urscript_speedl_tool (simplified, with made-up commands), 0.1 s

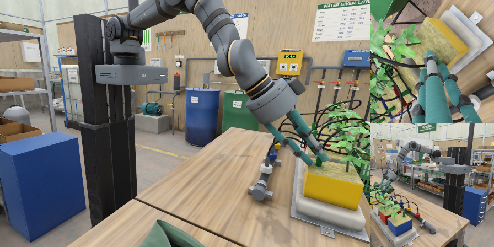R 314 187 446, 67 73 -12, -51 34 -79, 29. Base. Camera 320, 1 25 97, 100 -2 0

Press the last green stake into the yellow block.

speedl(in_tool([0.010, 0.001, -0.095, 0.01, 0.04, -0.01]), a=5)
rq_move(164)
set_base([0.000, 0.000, 0.00])
